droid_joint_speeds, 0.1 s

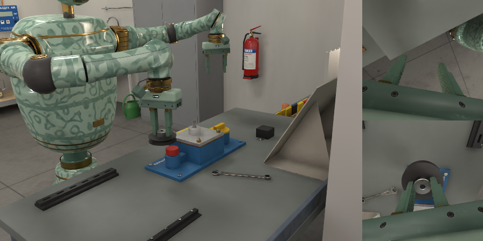R joints 93 29 -84 84 -132 115 99, 541 -146 151, 0 0 -100, -99 -15 0, 29. L joints 89 80 -70 102 137 -128 18, 420 462 212, 0 0 -100, -77 -63 0, 60. Torso joints 331. Base. Camera 1091 -933 491, -50 81 -31, 86 51 -4

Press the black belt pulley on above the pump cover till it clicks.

[0.16, -0.64, -0.05, -0.45, 0.06, 0.08, -0.10, 0.81, 0.00, 0.00, 0.00, 0.00, 0.00, 0.00, -0.01, 0.45, 0.000, 0.000, 0.000, 0.00]
